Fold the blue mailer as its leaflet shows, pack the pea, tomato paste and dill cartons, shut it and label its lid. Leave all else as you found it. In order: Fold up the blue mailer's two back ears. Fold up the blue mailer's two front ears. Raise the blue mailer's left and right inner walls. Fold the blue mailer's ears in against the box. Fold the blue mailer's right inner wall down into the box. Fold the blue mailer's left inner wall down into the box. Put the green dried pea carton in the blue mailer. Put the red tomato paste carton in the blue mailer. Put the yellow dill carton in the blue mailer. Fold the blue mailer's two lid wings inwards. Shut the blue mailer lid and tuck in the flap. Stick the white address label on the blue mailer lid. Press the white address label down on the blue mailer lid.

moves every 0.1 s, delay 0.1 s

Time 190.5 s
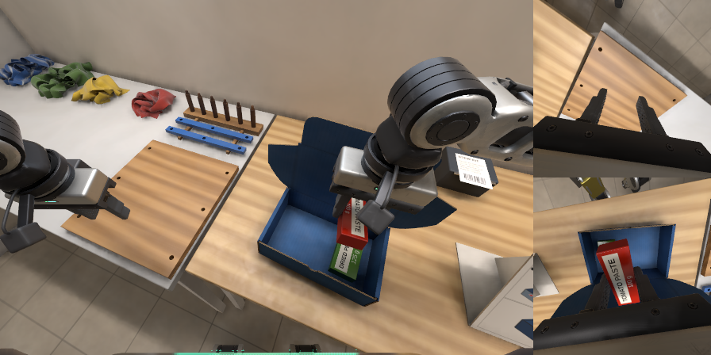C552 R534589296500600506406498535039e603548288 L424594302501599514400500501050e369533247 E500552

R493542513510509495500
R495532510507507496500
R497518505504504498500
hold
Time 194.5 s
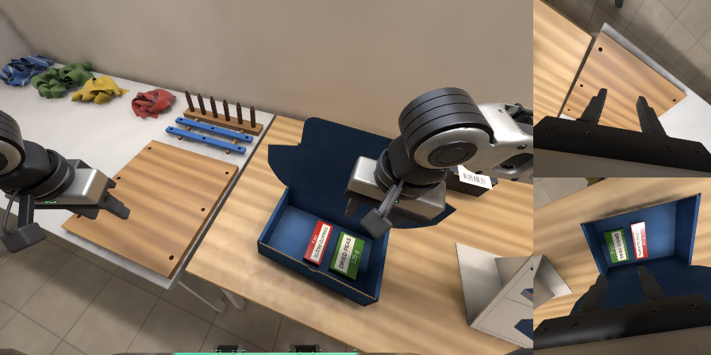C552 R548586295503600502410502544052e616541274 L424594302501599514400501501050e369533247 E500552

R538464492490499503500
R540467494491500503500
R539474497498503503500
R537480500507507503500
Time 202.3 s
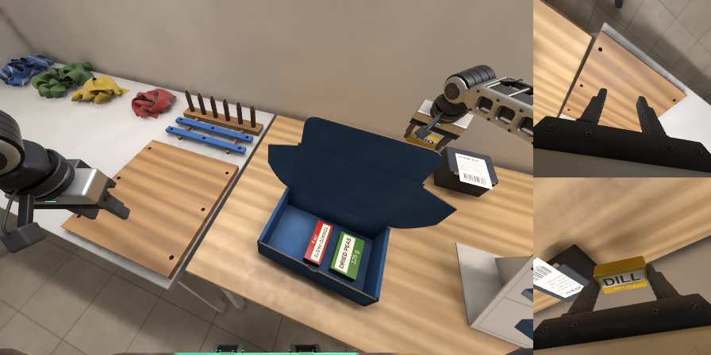C552 R613609369522594528422500563074e610546281 L424594302501599514400500501050e369533247 E500552

R493478465502491503500
R491473459502488504500
R491471456502487503500
R490471456502487503500
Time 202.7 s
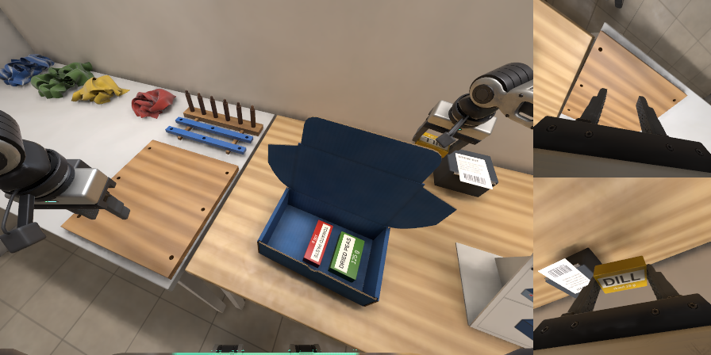C552 R610599353514593534414495551074e622540263 L424594302501599514400500501050e369533247 E500552

R490471456502488504500
R490471456502488504500
R490471455502487503500
R490470456502487503500
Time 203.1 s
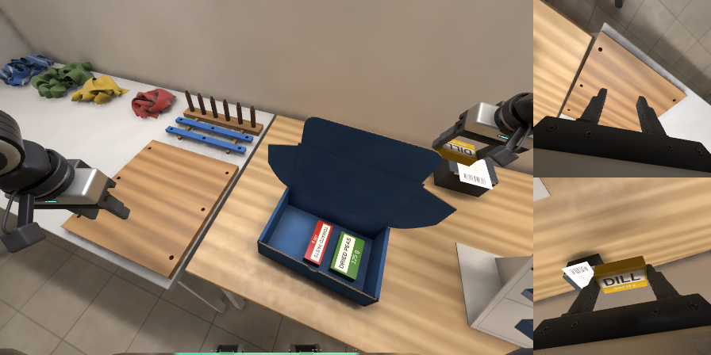C552 R605586334503592539407489534074e628531242 L424594302501599514400500501050e369533247 E500552

R490471456502487504500
R490471456502487504500e497483450
R490470456502487504500
R489470456502487504500
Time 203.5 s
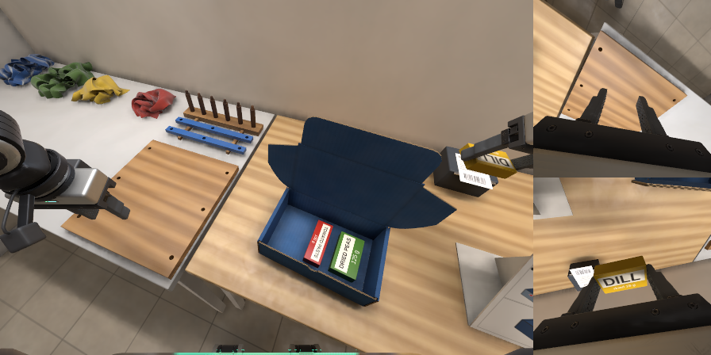C552 R601573315491590542403484515074e627523220 L424594302501599514400500501050e369533247 E500552

R486471457502487503500
R482472460502486503500
R476476467499485502500
R471481474496484500500
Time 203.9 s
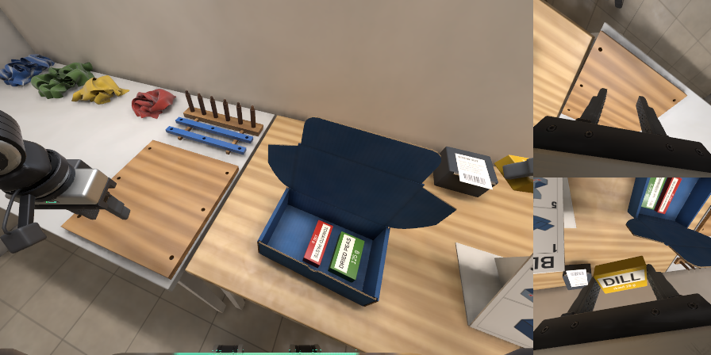C552 R594561297479589542402479495074e621521204 L424594302501599514400500501050e369533247 E500552

R466486482493484498500
R462489488491484496500
R460492491491485496500e515508550
R458494493491485496500
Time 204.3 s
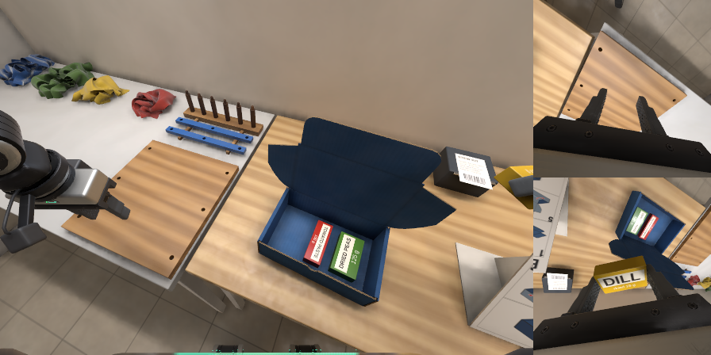C552 R579555289475593526405482475074e626523216 L424594302501599514400500501050e369533247 E500552

R457494494491485496500
R456494495490485496500
R456495496490485495500
R457496496491484495500
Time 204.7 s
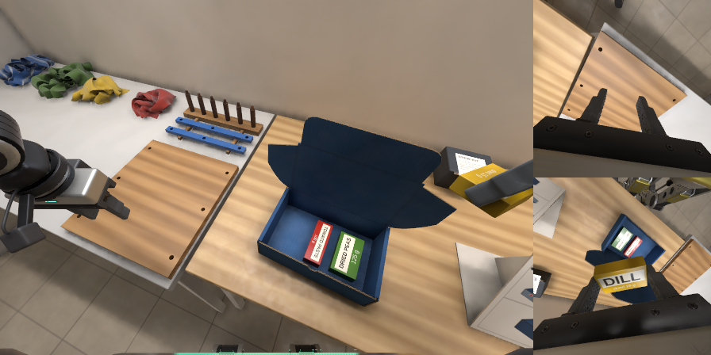C552 R558552287479598505413483454074e626529252 L424594302500599514400500501050e369533247 E500552

R459500498491484496500
R462507500492485496500e470498558
R463517504498486499500e474496539
R464526508504488502500
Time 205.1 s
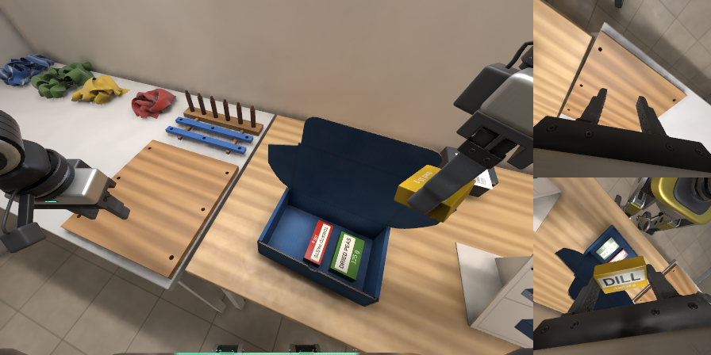C552 R543554287485599491422483439074e614530279 L424594302500599514400500501050e369533247 E500552

R469536513507489504500
R474543516509490505500
R478546518510491505500
R479546518510491505500
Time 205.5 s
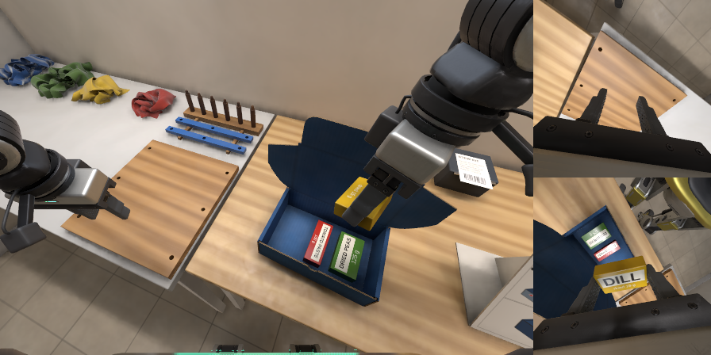C552 R530571292481598499434487426074e608540285 L424594302501599514400500501050e369533247 E500552

R479546518509491505500
R480546519509491505500
R480546519510492505500
R481545518510492505500
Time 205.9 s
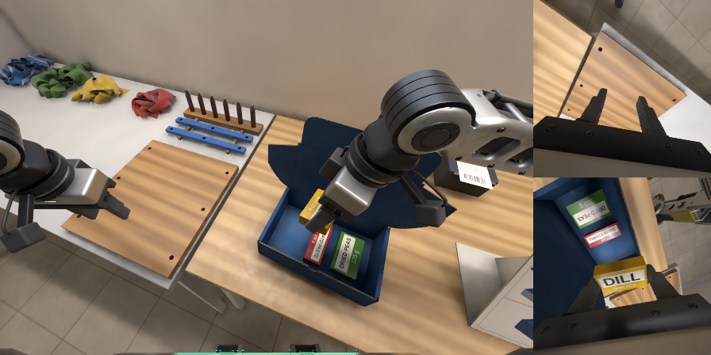C552 R521591300475596509445493417074e605552285 L424594302501599514400500501050e369533247 E500552

R484539515508493504500
R488530512506494503500
R493516507504497502500
R499505503502499501500
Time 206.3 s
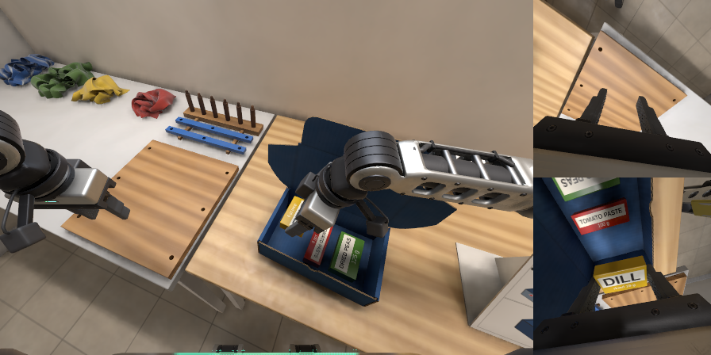C552 R514606306469594516454499411074e602559284 L424594302501599514400500501050e369533247 E500552

hold
hold
R501511502
R502523504
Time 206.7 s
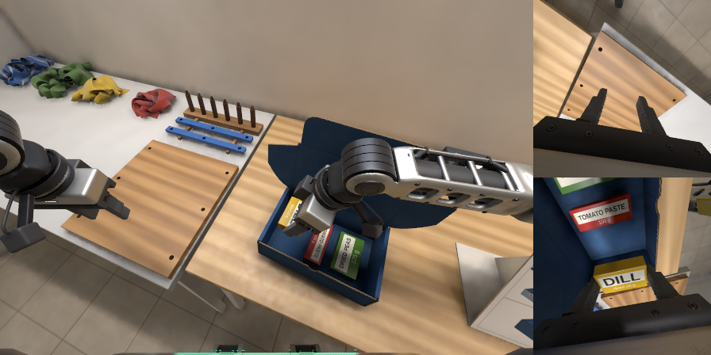C552 R514607307468593517454500411074e602560283 L424594302501599514400500501050e369533247 E500552

R502534503
R501539502
R500535500
R500527500
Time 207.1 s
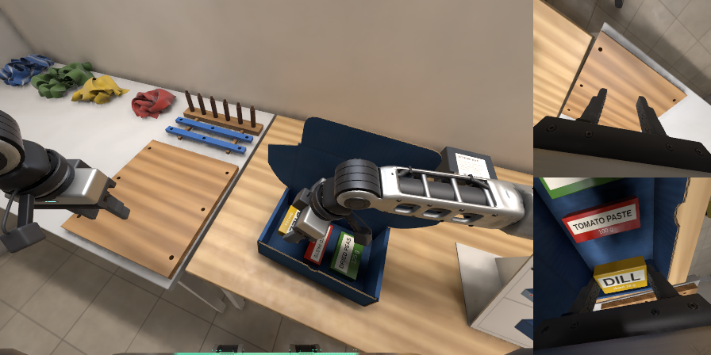C552 R515622308468593516454500411074e602566279 L424594302501599514400500501050e369533247 E500552

R500522500
R500519500
R500516500
R501513500500500500513
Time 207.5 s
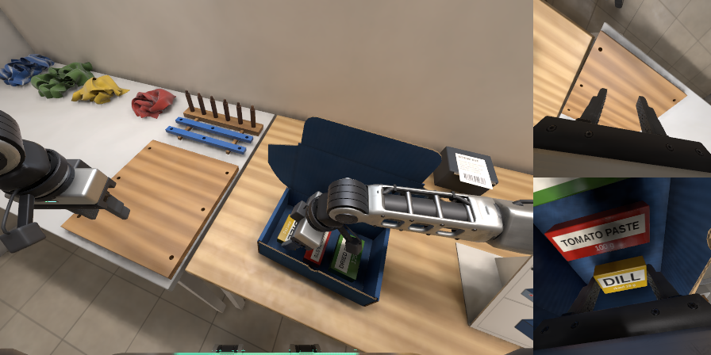C552 R515631308468593516454500411074e600569278 L424594302501599514400500501050e369533247 E500552

R500507500
R500502500
R500500500
hold
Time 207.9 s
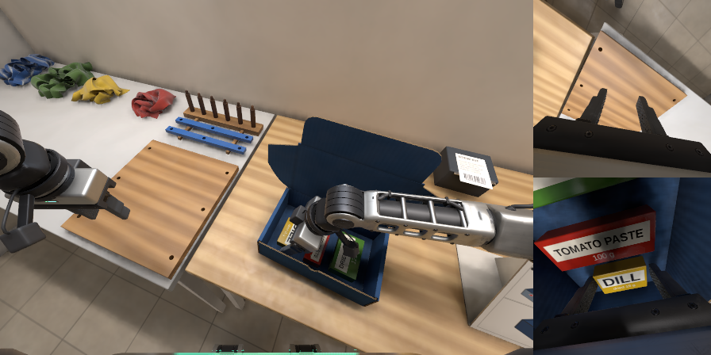C552 R515634308468593516454500411087e600570277 L424594302501599514400500501050e369533247 E500552

hold
R500490500
R500478499
R500468499
R499463499
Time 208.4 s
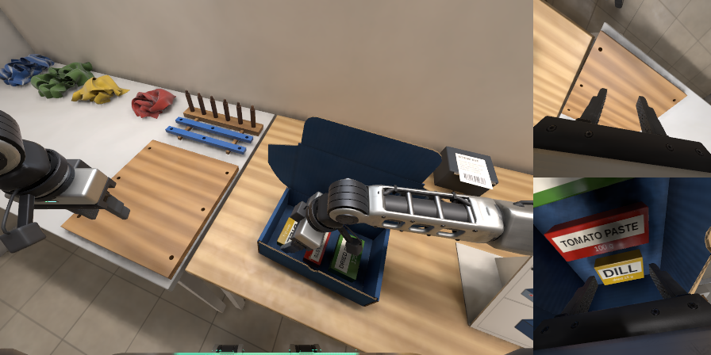C552 R515626308468593516454500411087e601567278 L424594302501599514400500501050e369533247 E500552

R498460498
R499461498
R499467498
R499475498
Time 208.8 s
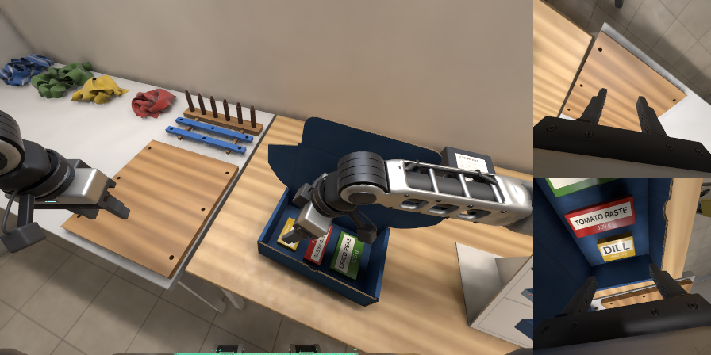C552 R514609307468593517454500411087e602561282 L424594302501599514400500501050e369533247 E500552

R499487498
R499496499
hold
hold
hold
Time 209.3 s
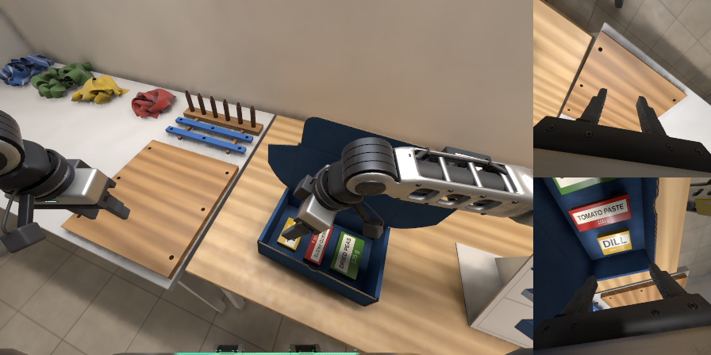C552 R514606306468593516454500411087e602560283 L424594302501599514400500501050e369533247 E500552

B499500494
B497500484
B496500471
R501500500 L501500500 B494500460
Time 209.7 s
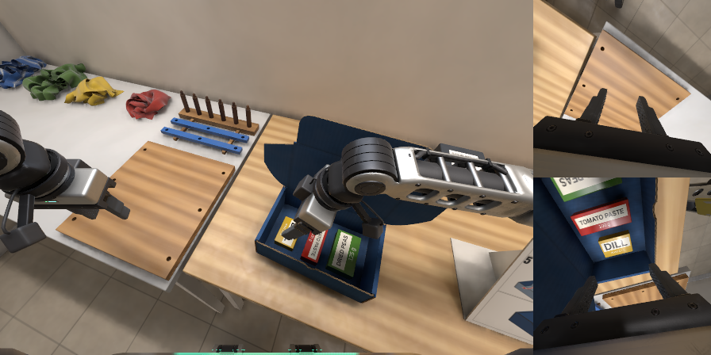C552 R514606306468593516454500411087e602560283 L424594302501599514400500501050e369533247 E500552

B492500451
R501500500 B491501442
B490501435
L500500501 B489501429
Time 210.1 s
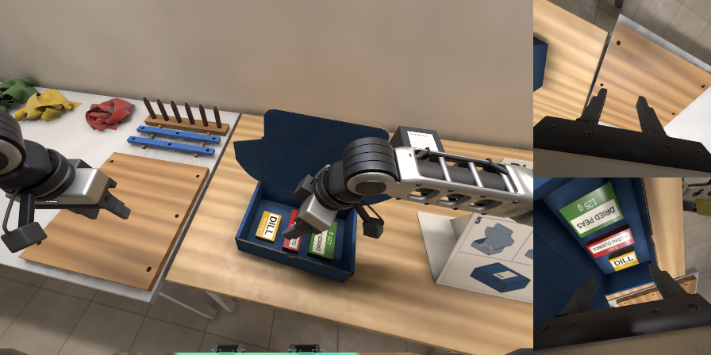C552 R514606306468593516454500411087e602560283 L424594302501599514400500501050e369533247 E500552

B488501425
B488501423
B488500423
B488500424
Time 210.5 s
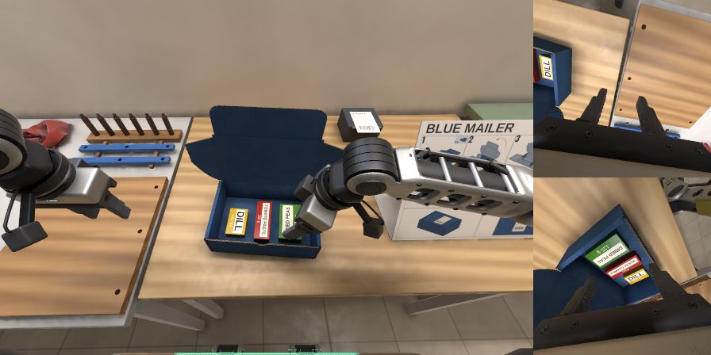C552 R514606306468593516454500411087e602560283 L424594302501599514400500501050e369533247 E500552

B489501428
B490501433
B491501440
B492500448
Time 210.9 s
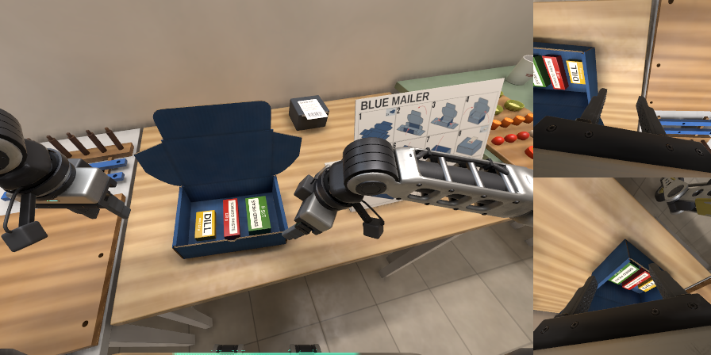C552 R514606306468593516454500411087e602560282 L424594302501599514400500501050e369533247 E500552

B493500458
L500500499 B495500469
B497500480
L499500500
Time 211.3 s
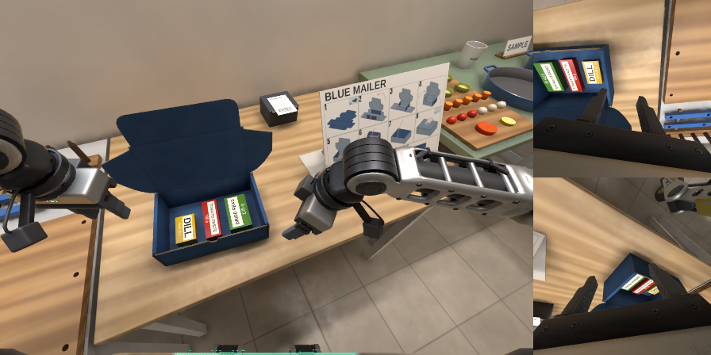C552 R514606306468593516454500411087e602560283 L424594302500599514400500501050e369533247 E500552

R499500500 L499500500 B492500499
B479500501
B464500500
B452500500
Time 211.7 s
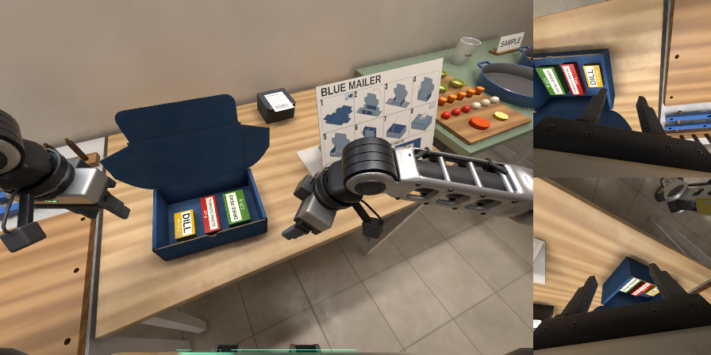C552 R514606306468593516454500411087e602560282 L424594302501599514400500501050e369533247 E500552

B445500500
B444500500
R500500500 B448500500
B456500500
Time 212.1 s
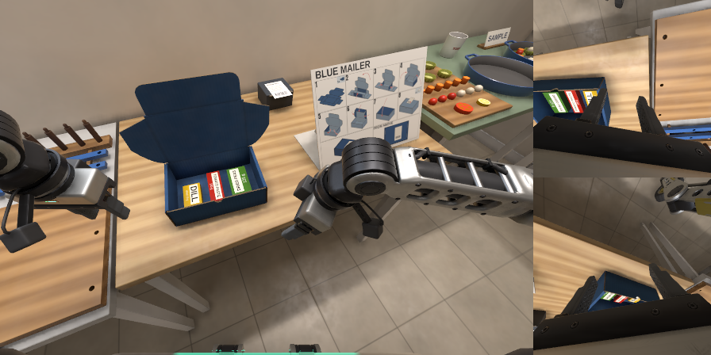C552 R514606306468593517454500411087e602560283 L424594302501599514400500501050e369533247 E500552

B469500500
B485500500
B501500505
B515501519
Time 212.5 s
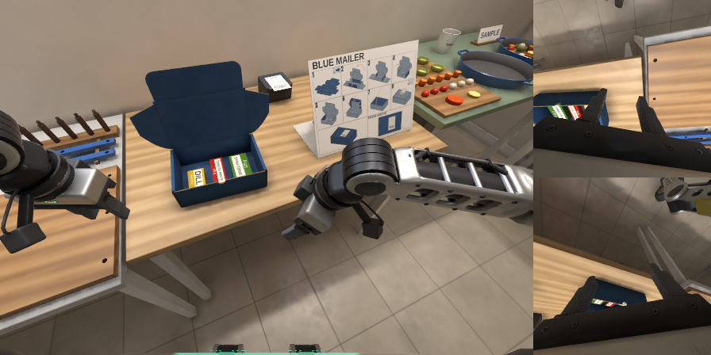C552 R514606307468593517454500411087e602560283 L424594302501599514400500501050e369533247 E500552

B528501537
L499501500 B539502552
R499501501 B545502561
B547503563
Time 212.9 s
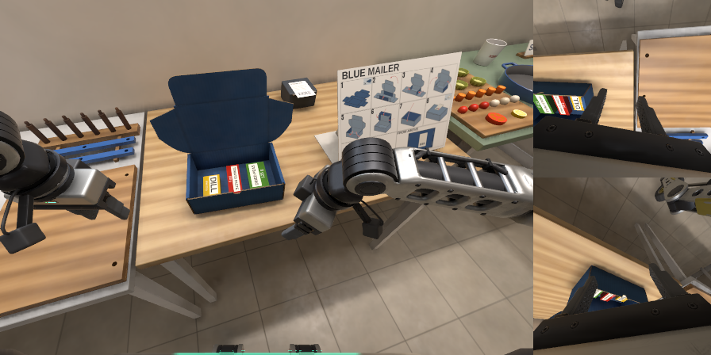C552 R514606306468593516454500411087e602560283 L424594302500599514400500501050e369533247 E500552

R499500500 L499500500 B544502560
B537502551
B526501537
B514501520
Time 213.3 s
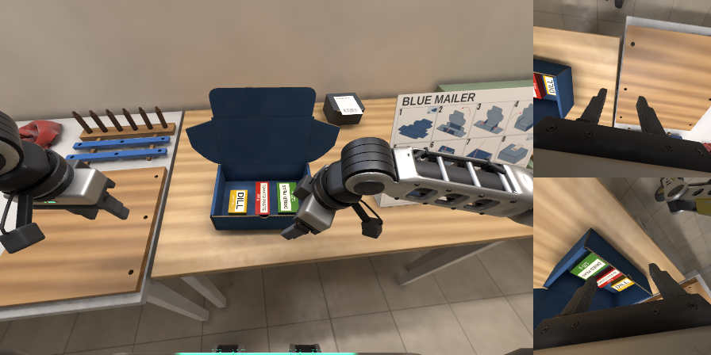C552 R514606306468593516454500411087e602560282 L423594302501599514400501501050e369533246 E500552

hold
R501499499 L501499499
hold
hold
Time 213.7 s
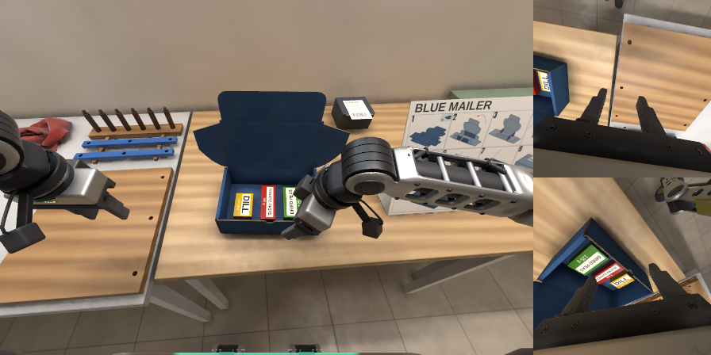C552 R514606306468593516454500411087e602560283 L424594302501599514400500501050e369533247 E500552

R500500500
hold
hold
R501498501500500500463 L500500501500501500500
R505490507499498499500 L502499505501504499500
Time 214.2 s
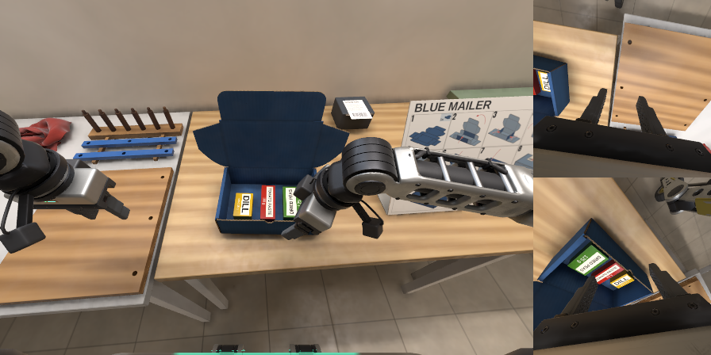C552 R514606306468593516454500411087e602560283 L424594302501599514400500501050e369533247 E500552

R510480514499495498500 L504498510503508497500
R514470521499493497500 L506497515504512496500
R517463525498491496500 L507497518504515495500
R518461526498490495500 L509496520505517495500
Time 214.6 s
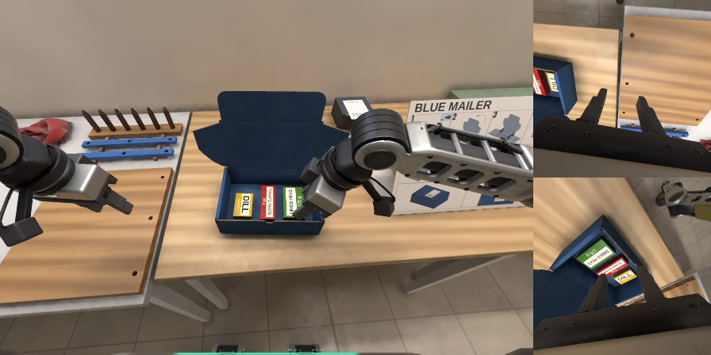C552 R519595313470595512461500408050e604552286 L426593307507598518401505515050e369533248 E500552

R519461527498491495500 L509496520505517495500
R520463529498491496500 L508496519505516495500
R522467531498490496500 L508496519505516494500
R525474534498490495500 L508497519505516494500
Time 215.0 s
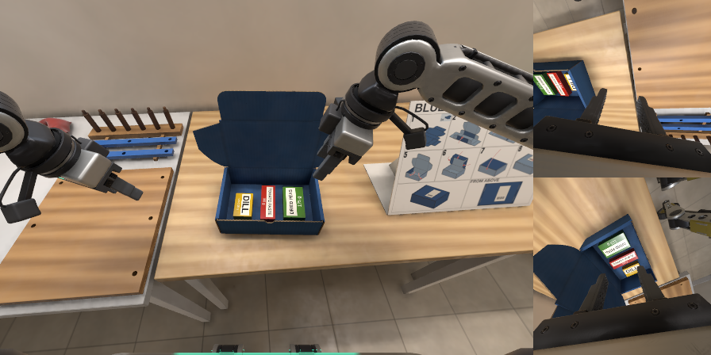C552 R528579326475597505475499403050e603542290 L429591315520596521409510540050e370534251 E500552

R527482538498490494500 L508497520505516495500
R528491541499490495500 L508496520505517495500
R529497540499491495500 L508496519505517495500
R525500534500492496500 L509496519505516495500
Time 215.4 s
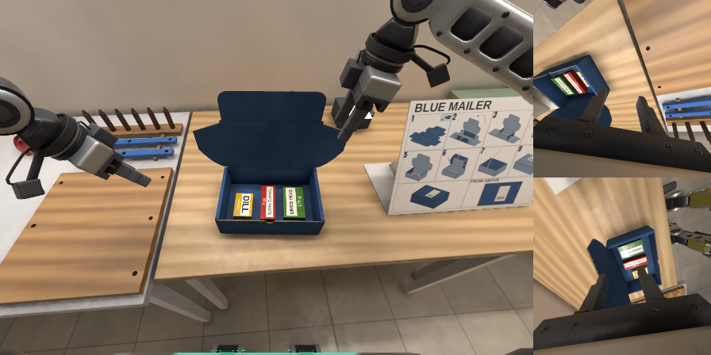C552 R540572342482598499490497401050e598538294 L433590324533592521423514562050e371536256 E500552

R519501527500494497500 L509497519505516495500
R511501515 L508497519505516495500
R503501505501499499500 L508496519505517495500
L508496519505517495500
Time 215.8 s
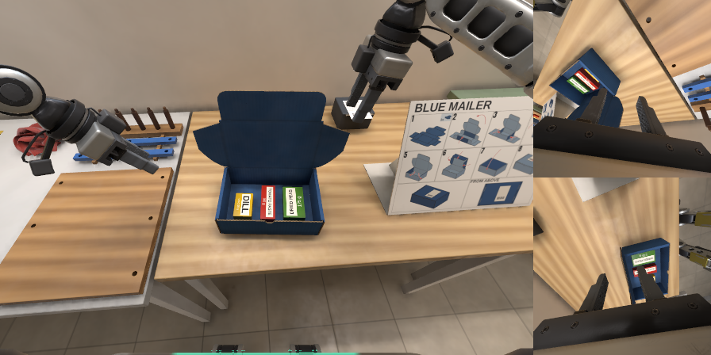C552 R547572351485599497497496400050e595536296 L437588332545587518442514580050e374539262 E500552

L508496519505516495500
L508496520505516495500e510504520
L508496520505516495500
L508497519505516495500
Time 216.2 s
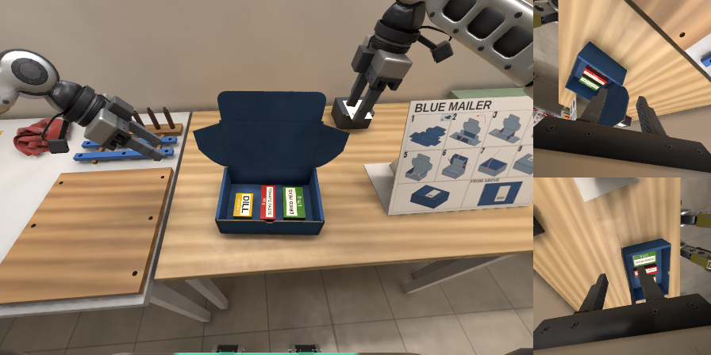C552 R547572351486599498498497400050e596536296 L440586341556582511465511593050e379542271 E500552

L508497519505517495500
L508496520505517495500
L508496519505516495500
L507497516504513496500
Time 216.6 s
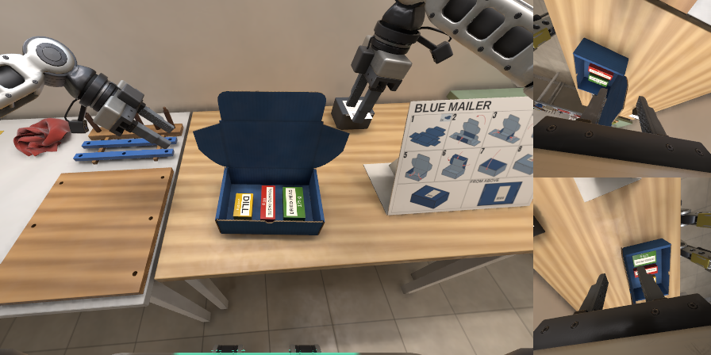C552 R547572351486599498497497400050e596536296 L444585350564577502490506599050e386545282 E500552

L506498512503510497500
L503499506502506498500
L501499502
hold
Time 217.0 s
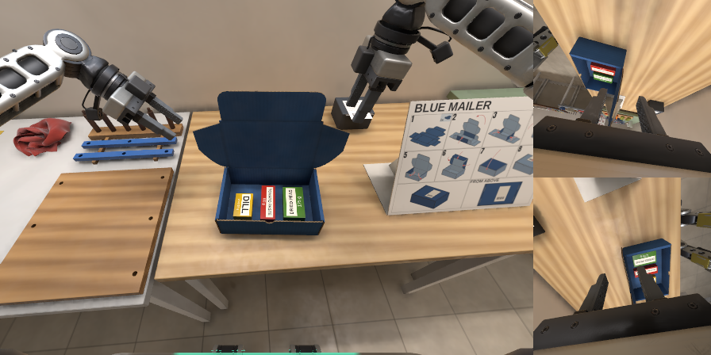C552 R547572351486599498497497400050e596536296 L446584354567574496503503600050e391546286 E500552

hold
R499510500 L506508500
R497520499 L514516499
R496530499 L521523498
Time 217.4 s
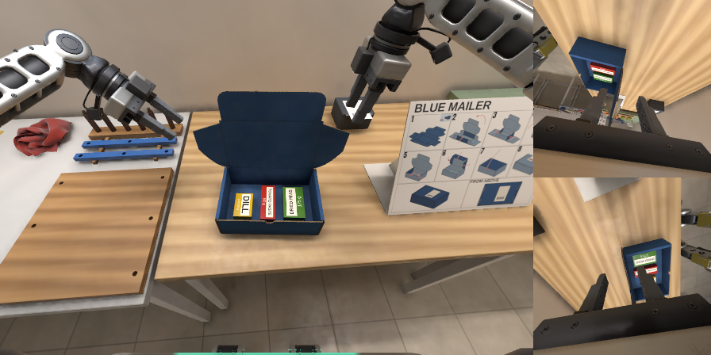C552 R546575351486599498498497400050e596538296 L448586354567574496503503600050e392547287 E500552

R496535499e501513497 L523526497
R496532498e501512497 L521524498
R497524499e500509498 L516518499e505505503
R498513500 L509510500
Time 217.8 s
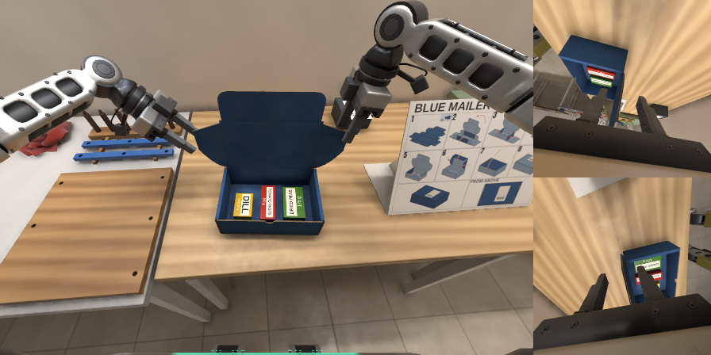C552 R544588351486599498497497400050e596543295 L457596353567574496503503600050e394551288 E500552

R499504500 L503503500501499500500
hold
R500500500500500500460 L499500500500500500460
R500500500500500500460 L500500500500500500460
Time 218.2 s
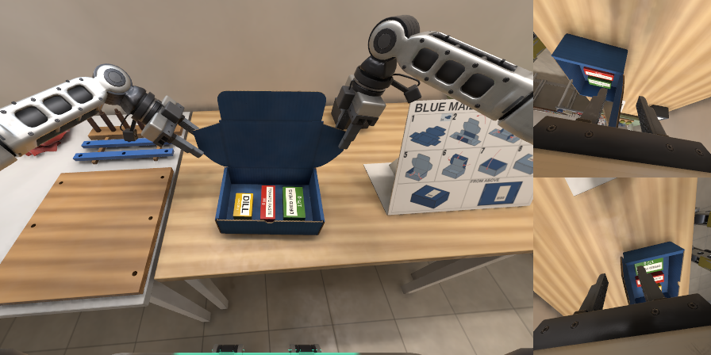C552 R544590351486599498498497400049e596544295 L459598353567574497502502600050e394552288 E500552

R500500500500500500465 L500500500500500500460
L500500500500500500486
hold
hold
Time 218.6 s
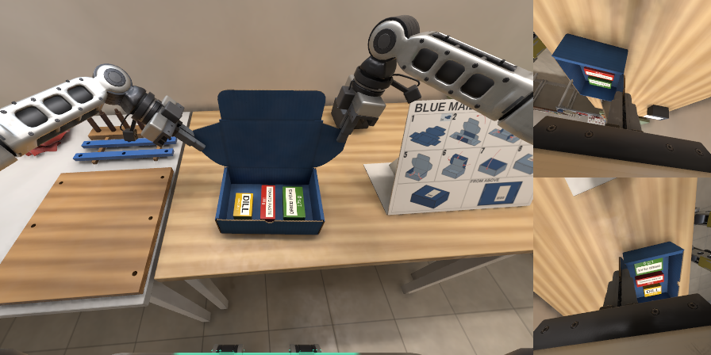C552 R544590351486599498498497400002e596544295 L459598353567574497502502600002e394552288 E500552

L499500500500499500500
R500499498500505499500 L500500498500495500500
R500499496500510499500 L500500496500491500500
R499500494500514499500 L500500494500487501500
R499500493500516499500 L500500493500483501500
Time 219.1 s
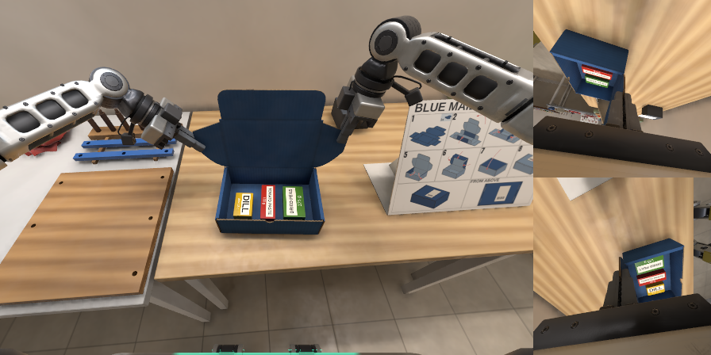C552 R544590349486599500485498401002e597544294 L459598351567574505490502599002e390551284 E500552

R498499492500518499500 L501500491500482501500
R498499491500518499500 L502500491500482501500
R497499492500518499500 L503500492500482501500
R497500492500518499500 L503500492500482501500
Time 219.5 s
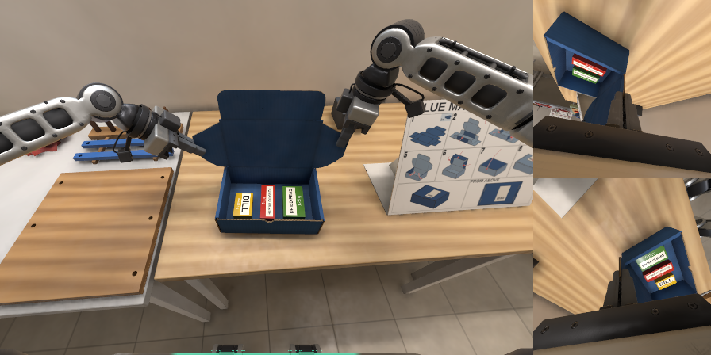C552 R543590346487599504459498409002e599545292 L460598348562575524463501593002e384550276 E500552

R496500492500519499500 L503501492500482501500
R496500493500519499500 L504501492500482501500
R496500493500518500500 L505501492500482501500
R495500493500518500500 L505501492500483500500
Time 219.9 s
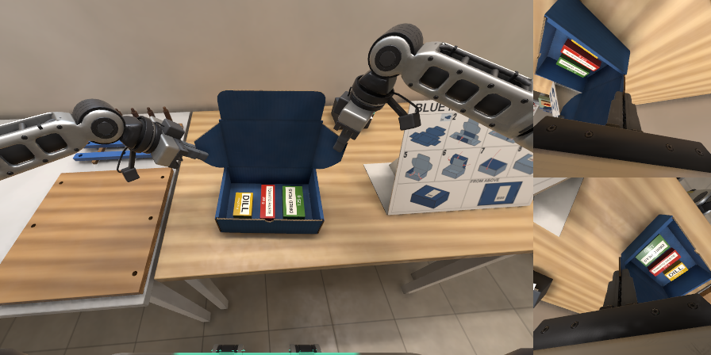C552 R541590343489599508436499423002e601546291 L462598344553574541439500579002e381548272 E500552

R494500493500519500500e500498500 L505501493500483500500e500501500
R494500493501519500500 L506501494500482500500
R494500494501518500500 L507502494501482500500
R494500494501518500500 L507502494501482500500
